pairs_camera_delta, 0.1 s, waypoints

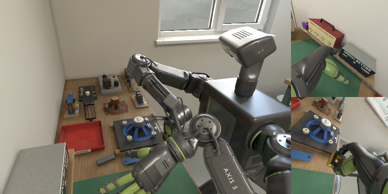R 103 181 875, -1 87 49, -4 -49 87, 49, tips 15 16 124, 23 80 125, 6 80 125, -10 43 56, -22 42 51. L -65 175 455, -78 32 53, 36 -46 81, 96, tips 15 12 123, 21 -106 124, 4 -106 125, -13 -107 122, -28 -104 102. Base. Camera 698, 2 -87 -49

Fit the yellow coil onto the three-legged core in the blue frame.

R: position x=-10 y=-15 z=+26 rotation rx=-0.7 ry=+7.8 rz=+6.0 grip=-15 thumb thumb_x=+3 thumb_y=+33 thumb_z=-9 index index_x=-2 index_y=-18 index_z=-3 middle middle_x=+0 middle_y=-16 middle_z=-4 ring ring_x=+0 ring_y=+0 ring_z=+0 little little_x=+1 little_y=-2 little_z=+1 | L: position x=+0 y=+0 z=+0 rotation rx=-0.1 ry=+0.0 rz=+0.0 | base forward=+1 left=+0 turn_left=+0.0
